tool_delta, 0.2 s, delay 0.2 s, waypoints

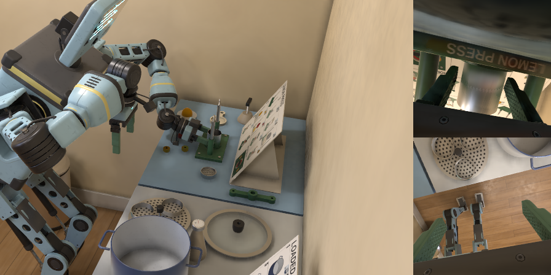R -167 803 1246, 0 100 0, -19 0 -98, 110. L 130 1088 1740, 95 25 -17, 18 0 98, 68. Base. Camera 1132, 5 53 85, 100 -9 0

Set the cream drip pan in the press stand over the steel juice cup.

R499501499 L494511444486506483500 B500500500
